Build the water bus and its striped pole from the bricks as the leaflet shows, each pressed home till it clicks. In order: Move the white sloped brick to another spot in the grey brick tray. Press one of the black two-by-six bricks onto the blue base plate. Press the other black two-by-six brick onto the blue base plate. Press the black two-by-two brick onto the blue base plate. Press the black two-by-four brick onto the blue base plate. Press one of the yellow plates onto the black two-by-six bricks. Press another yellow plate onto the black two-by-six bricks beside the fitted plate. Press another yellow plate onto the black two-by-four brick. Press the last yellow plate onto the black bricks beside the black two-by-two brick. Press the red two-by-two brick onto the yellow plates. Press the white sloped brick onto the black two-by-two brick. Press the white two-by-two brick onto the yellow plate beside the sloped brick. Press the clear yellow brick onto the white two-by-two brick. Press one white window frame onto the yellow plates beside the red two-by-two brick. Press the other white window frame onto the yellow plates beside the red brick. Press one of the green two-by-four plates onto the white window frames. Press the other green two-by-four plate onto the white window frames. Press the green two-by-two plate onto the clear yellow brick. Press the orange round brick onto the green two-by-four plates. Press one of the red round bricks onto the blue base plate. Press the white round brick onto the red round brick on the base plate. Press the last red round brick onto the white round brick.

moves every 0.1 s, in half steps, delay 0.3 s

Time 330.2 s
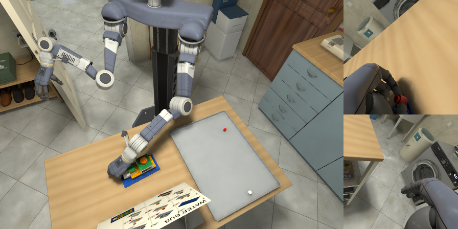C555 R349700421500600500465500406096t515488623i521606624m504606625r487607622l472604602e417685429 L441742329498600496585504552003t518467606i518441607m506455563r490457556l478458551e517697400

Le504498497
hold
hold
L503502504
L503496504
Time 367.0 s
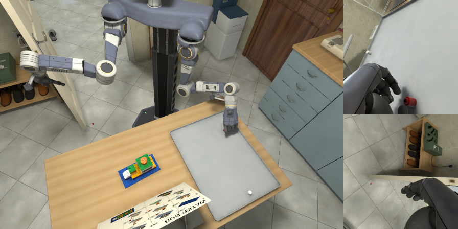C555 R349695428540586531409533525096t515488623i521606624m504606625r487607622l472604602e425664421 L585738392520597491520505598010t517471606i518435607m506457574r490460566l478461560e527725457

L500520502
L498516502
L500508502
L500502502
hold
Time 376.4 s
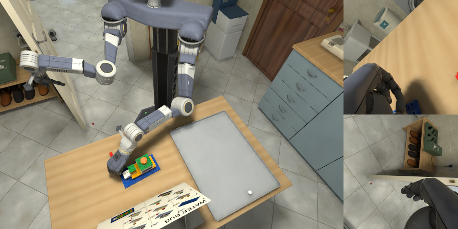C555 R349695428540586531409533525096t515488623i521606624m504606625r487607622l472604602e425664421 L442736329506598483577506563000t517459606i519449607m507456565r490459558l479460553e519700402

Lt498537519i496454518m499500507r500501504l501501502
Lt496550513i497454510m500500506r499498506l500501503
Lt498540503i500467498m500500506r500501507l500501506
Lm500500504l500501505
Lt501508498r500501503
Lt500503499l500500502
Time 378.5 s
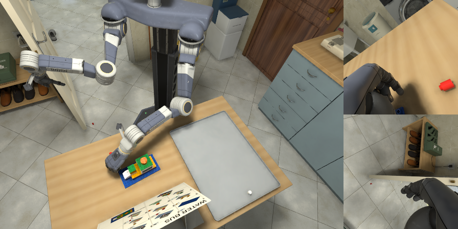C555 R349695429540586531409533525096t515488623i521606624m504606625r487607622l472604602e425664421 L437736335497600500581503559023t515482625i515430626m506457574r490460566l478461559e518699402

L491500518516506509500t500490499i501508498m500500499r500500499l500500499
L490500520516506509500t499504501i499493501m500499500r500500499l500500501
L490500520516506509500t499501501i499495501r500500501
L489498518516506509500m500500501r500500501
L491500518516506507500
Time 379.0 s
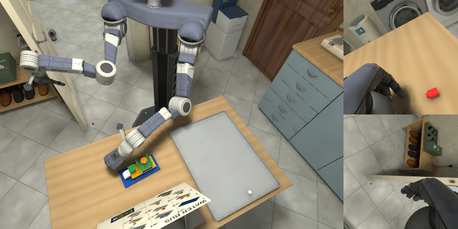C555 R349695429540586531409533525096t515488623i521606624m504606625r487607622l472604602e425664421 L434736340489598516584501554009t516472623i516438624m506457574r490460566l479461559e516698401

L491500518514506508500
L491500516512504508500
L491500516511504506500
L493500516511504506500
L493498516509504506500
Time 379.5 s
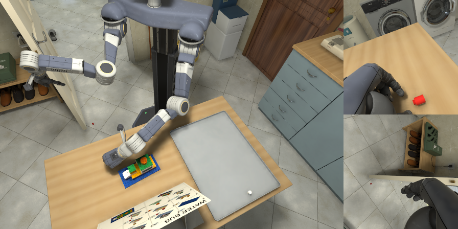C555 R349695428540586531409533525096t515488623i521606624m504606625r487607622l472604602e425664421 L431736345482594530587500550015t515475625i515432626m506456574r490460566l479461560e513697401

L494498513509502504500
L496500511507502503500
L496500509505502503500
L498500509505502503500
hold
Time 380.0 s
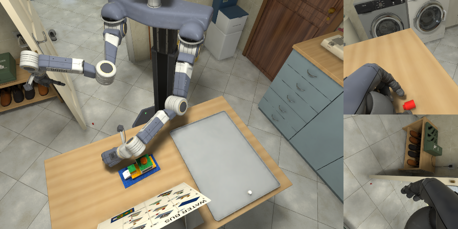C555 R349695429540586531409533525096t515488623i521606624m504606625r487607622l472604602e425664421 L428737349479589540588500547015t515475625i515432626m506456574r490460566l479461560e511696400

L501498504
L501498504
hold
hold
L502506502502500500500
L503514504
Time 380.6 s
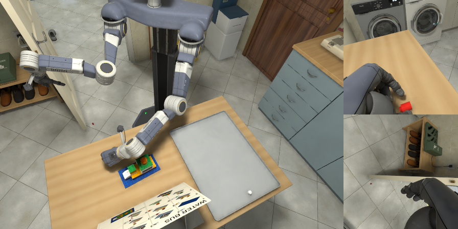C555 R349695429540586531409533525096t515488623i521606624m504606625r487607622l472604602e425664421 L427737351478588542589500546015t515475625i515432626m506456574r490460566l479461560e510696401

L501518504
L501518504
L501512504
L502506502
L502502502
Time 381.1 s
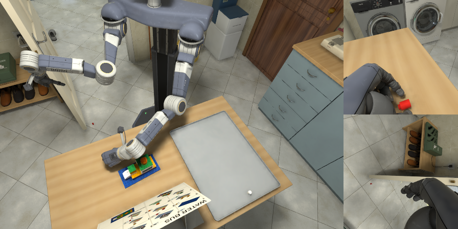C555 R349695428540586531409533525096t515488623i521606624m504606625r487607622l472604602e425664421 L427740351478588543589500546015t515475625i515432626m506456574r490460566l479461560e509696401

hold
hold
L503496504
L503490504
L500474502
L500462502
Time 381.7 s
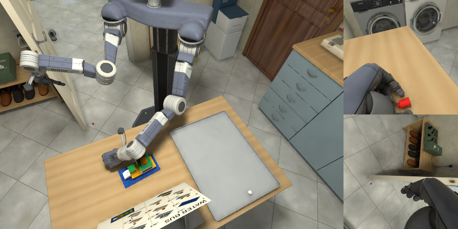C555 R349695429540586531409533525096t515488623i521606624m504606625r487607622l472604602e425664421 L427741351478588543589500546015t516475625i515432626m506456574r490460566l479461560e509696401

L502456502
L503458504
L502468502
L502480502
hold
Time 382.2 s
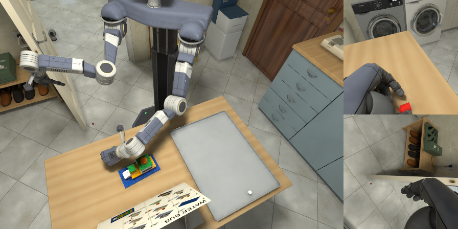C555 R349695429540586531409533525096t515488623i521606624m504606625r487607622l472604602e425664421 L427734351478588543589500546015t515475625i515432626m506456574r490460566l479461560e510695400

L500496502
hold
hold
hold
Lt500504501i499494501
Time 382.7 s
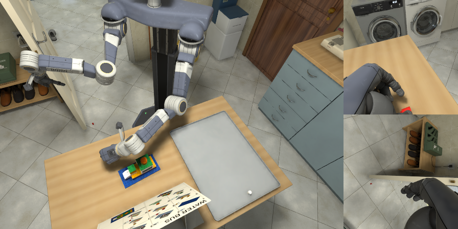C555 R349695428540586531409533525096t515488623i521606624m504606625r487607622l472604602e425664421 L427730351478588543589499546015t515475625i515432626m506456574r490460566l479461560e510695400

Lt500515502i499482502
Lt500528500i500471500
Lt501532498i501470497
Lt501524496i501480496
Lt500512497
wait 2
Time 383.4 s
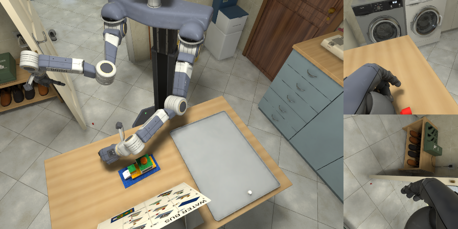C555 R349695429540586531409533525096t515488623i521606624m504606625r487607622l472604602e425664421 L427730351478588543589500546055t515500626i515404626m506456574r490460566l479461560e510695399

Lt500499501i500501500
Lt500485502i500509501
Lt500483499i500512501
hold
Lt500491492i500503498
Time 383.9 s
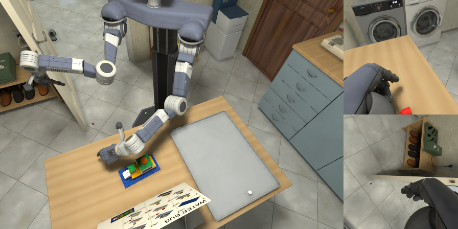C555 R349695429540586531409533525096t515488623i521606624m504606625r487607622l472604602e425664421 L427730351478588543589500546068t515511623i515400625m506456574r490460566l479461560e510695399

Lt501489485i500505490
Lt501490486i500509485
Lt501489490i501510484
Lt501489496i501510490
Lt500493499i501510496
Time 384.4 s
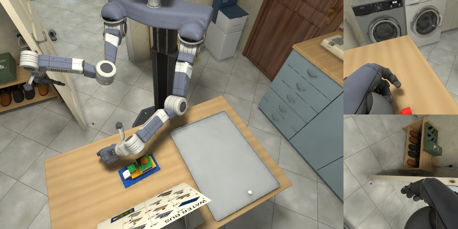C555 R349695429540586531409533525096t515488623i521606624m504606625r487607622l472604602e425664421 L427730351478588543589500546036t516487613i515415621m506456574r490460566l479461560e510695399

Lt500495499i501510499
Li501505500
Lt501497500i501503500
Lt500499499i501506498m500500499r500500499l500500499
Lt500501500i500503500m499500500r500500499
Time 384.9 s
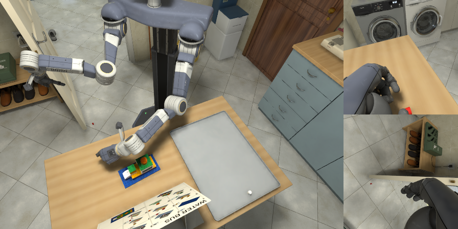C555 R349695429540586531409533525096t515488623i521606624m504606625r487607622l472604602e425664421 L427730351478588543589500546016t516475607i517431608m506456574r490460566l479461560e510695399

Lt500500499i500502499m499500500
Lt501490497i501509496m500500498r500500498l501500498
Lt501498500i500499500m501500500r500500501l501500501
L502500502t500496499i500503499m501500499r500499500l501500500
L502502502t500504502i499495503m500500502r500500502l500500501
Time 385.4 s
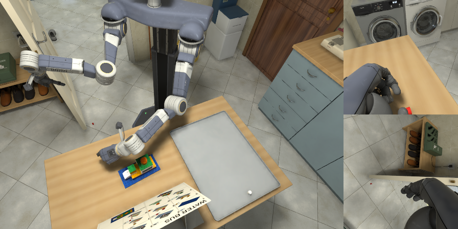C555 R349695429540586531409533525096t515488623i521606624m504606625r487607622l472604602e425664421 L427730351478588543589500546012t517474606i518435607m506457574r490460565l478461559e510695399

L501502504
L501502504
L501502504
L501504504
L501506504
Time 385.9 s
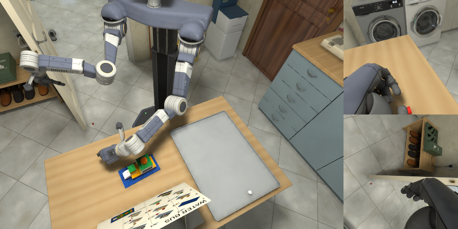C555 R349695429540586531409533525096t515488623i521606624m504606625r487607622l472604602e425664421 L427730351478588543589500546010t517471606i518435608m506457574r490460566l479461559e510695400

L502506502
L502506502
L501506504
L501508504
L501508504
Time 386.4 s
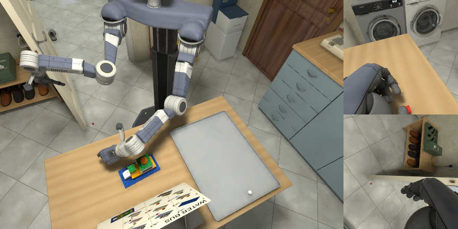C555 R349695429540586531409533525096t515488623i521606624m504606625r487607622l472604602e425664421 L427732351478588543589500546011t517472606i517435608m506457575r490460566l479461559e510695400

L501508504
L501510504
L501510504
L501508504
L501508504
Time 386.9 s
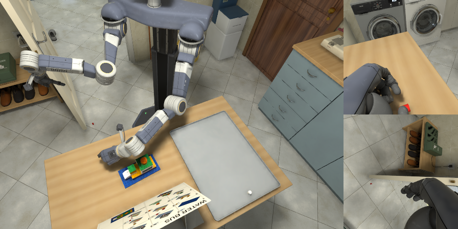C555 R349695429540586531409533525096t515488623i521606624m504606625r487607622l472604602e425664421 L427735351478588543589500546011t517472606i517435608m506457575r490460566l479461559e510696401

L501508504
L501508504
L500506502
L500506502
L500504502
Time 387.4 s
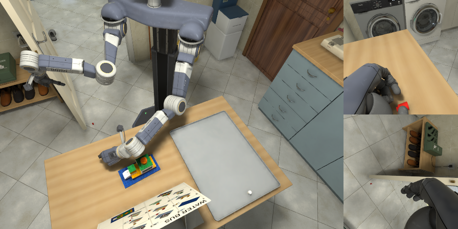C555 R349695429540586531409533525096t515488623i521606624m504606625r487607622l472604602e425664421 L427737352478588543589500546011t517472606i517435608m506457575r490460566l479461559e509696401

L503506504
L503506504
L503504504
L501502504
L500504502
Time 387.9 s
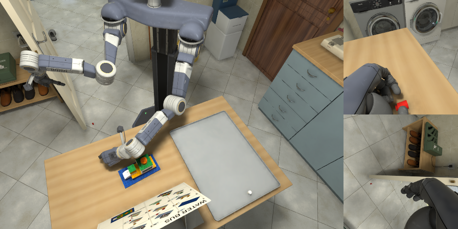C555 R349695429540586531409533525096t515488623i521606624m504606625r487607622l472604602e425664421 L427740352478588543589500546011t517472606i517435608m506457575r490460566l479461559e509697401

L500504502
hold
L503500504
L503502504
hold
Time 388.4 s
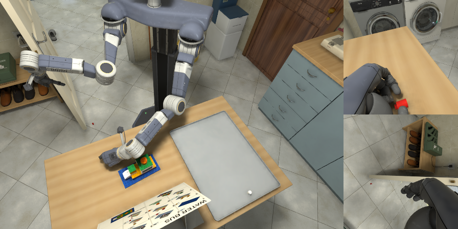C555 R349695429540586531409533525096t515488623i521606624m504606625r487607622l472604602e425664421 L426741352478588543589500546011t517472606i517435608m506457575r490460566l479461559e509697402

hold
L500500502
hold
hold
hold
L504504501
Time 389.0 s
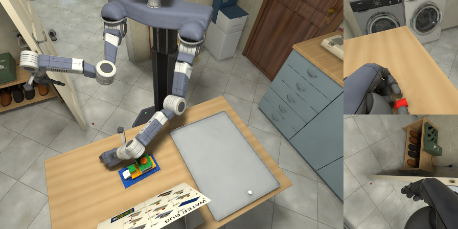C555 R349695429540586531409533525096t515488623i521606624m504606625r487607622l472604602e425664421 L427742352478588543589500546011t517472606i517435608m506457575r490460566l479461559e509697402

L504512499
L502516500
L500514502
L502510502
L502504502
hold
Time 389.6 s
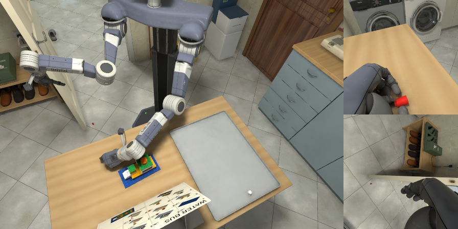C555 R349695429540586531409533525096t515488623i521606624m504606625r487607622l472604602e425664421 L427744351478588543589500546011t517472606i517435608m506457575r490460566l479461559e508697402

L501500504i500499500
hold
L501500504500502500500
hold
hold
Lt500496500i500504500
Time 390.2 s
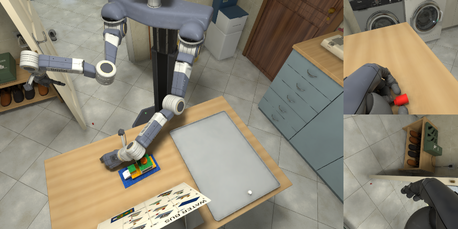C555 R349695429540586531409533525096t515488623i521606624m504606625r487607622l472604602e425664421 L427746351478588543589500546011t518472606i518435608m506457575r490460566l479461559e507697402

L502502502t500495500i500505500
hold
L503502504i501505500
Li501505500
Lt500502500i500501500
Lt500500499i500501499m500500497r500500498l500500498
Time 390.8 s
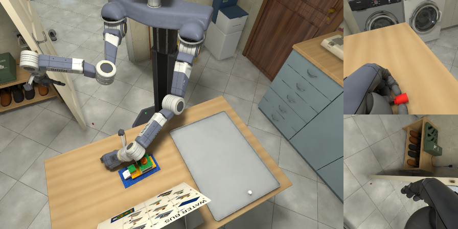C555 R349695429540586531409533525096t515488623i521606624m504606625r487607622l472604602e425664421 L427746351478588543589500545005t518468606i518438608m506457574r490460566l479461559e507696402

Lr500500497
Lt500497499i500503499m500500497l501500497
Lm500500497r500500497
Lm500500497r500500497l501499498
Lm500500497r500500497l500499498
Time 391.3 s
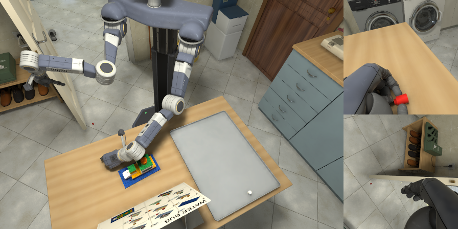C555 R349695429540586531409533525096t515488623i521606624m504606625r487607622l472604602e425664421 L427746351478588543589500545005t518468606i518440607m506457572r490460565l479461558e507696402

Lm500500497r500499498
Lr500499498l500499498
hold
L502498502
L502494502498500500500
L502490502494500499500m500499500r499499500e510500498
L502488502489498496500l500500501
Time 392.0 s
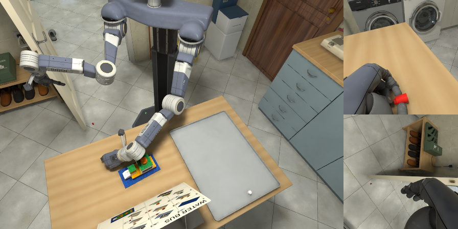C555 R349695429540586531409533525096t515488623i521606624m504606625r487607622l472604602e425664421 L427746351478588543589500545003t518467606i518440607m506457567r490459560l479459554e507696402

L504492501484498491500t500499500m500500501
L504496501479500488500r500500501
L504496501475500486500
L504496499473500487500
L504498499471500485500
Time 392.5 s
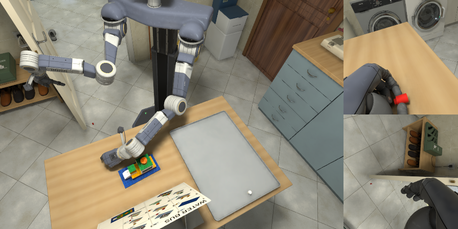C555 R349695428540586531409533525096t515488623i521606624m504606625r487607622l472604602e425664421 L427744351481592536589500546004t518467606i518440608m506456567r490459560l478459554e510698402

L504496499471500485500
L504496501471500485500
L504496499471500485500
L504496499471500485500
L504496501473500485500
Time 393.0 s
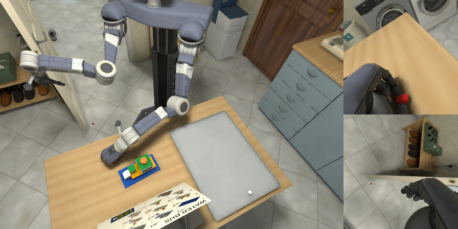C555 R349695429540586531409533525096t515488623i521606624m504606625r487607622l472604602e425664421 L428744349495599511589500546004t518467606i518440608m506456567r490459560l478459554e514702405

L502496502473500485500
L502496500471502485500
L504496499471502485500
L504498501471500485500
L504498501471500485500
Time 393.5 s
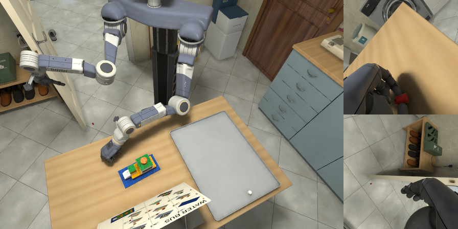C555 R349695429540586531409533525096t515488623i521606624m504606625r487607622l472604602e425664421 L430743348509598484589500546004t518467606i518440608m506456567r490459560l478459554e515704407

L502498502471500485500
L502498500471500485500
L504498499471500485500e498502500
L504500499471500487500
L504500499471500487500
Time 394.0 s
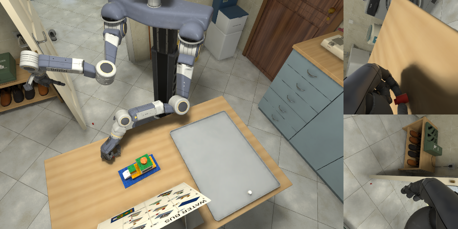C555 R349695429540586531409533525096t515488623i521606624m504606625r487607622l472604602e425664421 L431743346522588457589500545004t518467606i518440608m506456567r490459560l478459554e515706409

L504500501473500487500
L504500501477500488500
L502500502482500489500
L502500502486500492500
L502502502
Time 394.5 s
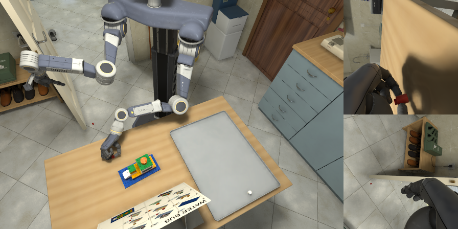C555 R349695429540586531409533525096t515488623i521606624m504606625r487607622l472604602e425664421 L432742345532569436589501545004t518467606i518440608m506456567r490459560l478459554e514707411

L502504500
L502504502
hold
L502500502
hold
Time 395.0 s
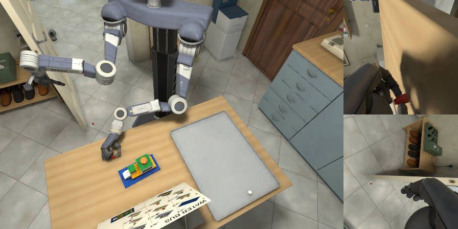C555 R349695429540586531409533525096t515488623i521606624m504606625r487607622l472604602e425664421 L432742344536561429589500545004t518467606i518440608m506456567r490459560l478459554e513708411

hold
Li500502499
Lt500499500i500501500
Lt500501500i500499500
Lt500503500i500498500
Lt500504501i499497499
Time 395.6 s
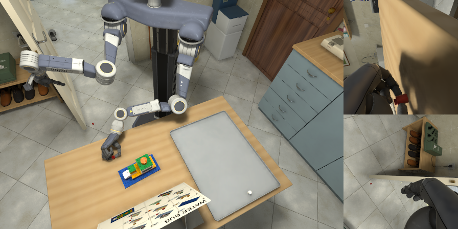C555 R349695429540586531409533525096t515488623i521606624m504606625r487607622l472604602e425664421 L432743345536561429589500545004t518467606i518440608m506456567r490459560l478459554e513708411

Lt500505501i499496500
L500500502t500502500i500496500m500500502r500500502l500500501
Li500497500m500500504r500501503l500500502
Lm500500505
Lm500500504r500501503l500500502
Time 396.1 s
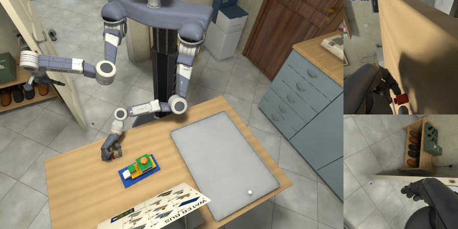C555 R349695428540586531409533525096t515488623i521606624m504606625r487607622l472604602e425664421 L432743344536561429589500545011t518472607i518436608m506456568r490459560l478459554e513708411

Lr500500502
Lm500500502r500500502l500500502
hold
L502498502505498503500r500500501l500501501
L502496502510496508500
L502496500517496513500
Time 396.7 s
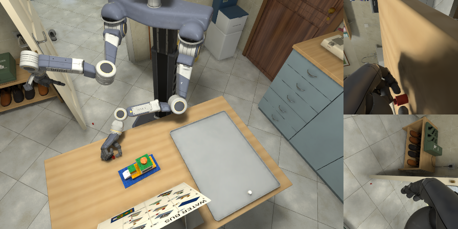C555 R349695429540586531409533525096t515488623i521606624m504606625r487607622l472604602e425664421 L432743345536561429589500545012t518472607i518434608m506457574r490460565l478459558e513708411

L502498500523496516500l501501501
L502498502526494518500
L504498501524494518500
L504496499524496518500
L502498500526496518500
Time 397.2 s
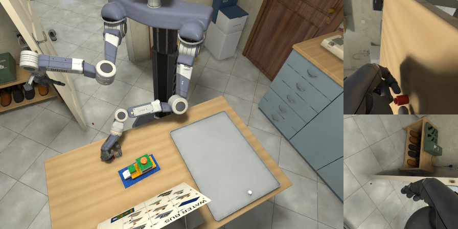C555 R349695429540586531409533525096t515488623i521606624m504606625r487607622l472604602e425664421 L432743345531574441587502548012t518472607i518434608m506457574r490460566l478461559e513708411

L502498502526494518500
L502498502524494518500
L502498500524494518500
L502498500524494518500
L502498502519496515500
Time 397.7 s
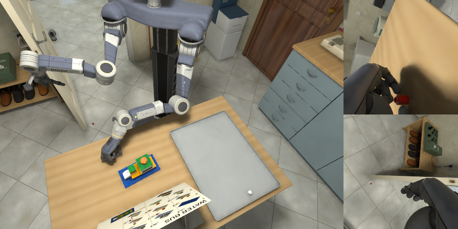C555 R349695429540586531409533525096t515488623i521606624m504606625r487607622l472604602e425664421 L432744346520590462584504554012t518472607i518434608m506457574r490460566l479461559e515707410

L502498502514498510500
L502498502507498505500
hold
hold
hold
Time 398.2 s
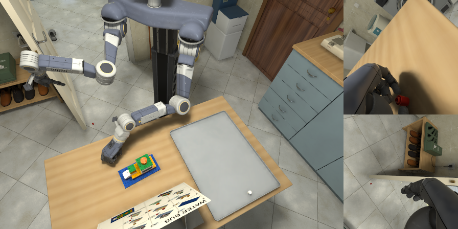C555 R349695429540586531409533525096t515488623i521606624m504606625r487607622l472604602e425664421 L431744346509597479581505558012t518472607i518434608m506457574r490460566l479461559e516707410

Lt500495499i500505500
hold
Lt500496500
Li501505500
Lt500499500
Lt500503500i500501500
Lt500498498i500503498m500500499r500500499l500500499
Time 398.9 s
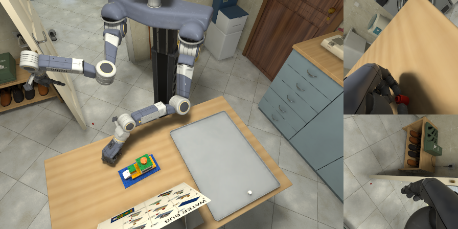C555 R349695429540586531409533525096t515488623i521606624m504606625r487607622l472604602e425664421 L431744346509597479581505558005t518468606i518438608m506457574r490460566l479461559e516707410

Lt501494496i501506496m500500497r500500497l500500497
Lt501490495i502508495l501500497
Lt501492497m500500497r500500497
Lt500491497i501509496m500500497r500500497l501499498
Lm500500497l501499498
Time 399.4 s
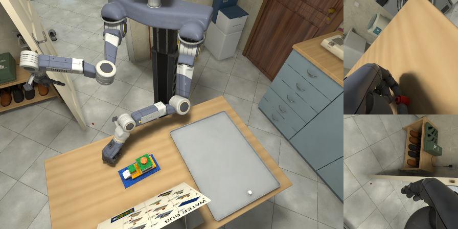C555 R349695429540586531409533525096t515488623i521606624m504606625r487607622l472604602e425664421 L431744346509597479581505558003t518467605i518441607m506457573r490460565l479461558e516707410

Lt501491496m500500497r500500497l500500498
Lm500500497r500500497l500500498
hold
Lm500500497r500499497l500499498
hold
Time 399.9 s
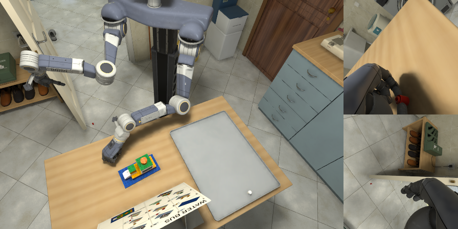C555 R349695429540586531409533525096t515488623i521606624m504606625r487607622l472604602e425664421 L431744346509597479581505558002t518467606i518441607m507456568r490460561l479460555e516707410

L502492502
L502486502m500499498r499499499l500499499e502490489
L505478495
L510468486
L518464474500498500500m500499499r500498499
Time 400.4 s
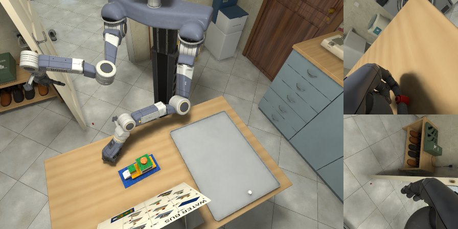C555 R349695429540586531409533525096t515488623i521606624m504606625r487607622l472604602e425664421 L431743346509597479581505558002t518466606i518441607m507456565r490459557l479459552e516707409

L526472463502496500500
L528482456502494500500
L527490458500494500500
L524494463498494500500
L522498467
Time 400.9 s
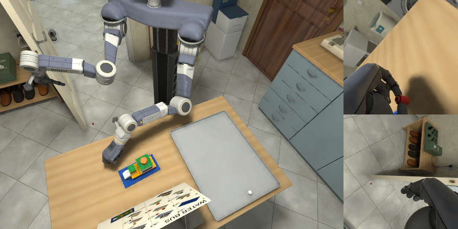C555 R349695429540586531409533525096t515488623i521606624m504606625r487607622l472604602e425664421 L436736339509598480580505560003t518466606i518441607m507455562r490457556l478458551e517703405

L519502472500496500500
L516510479500496500500
L512514486
L507514495
L504512499
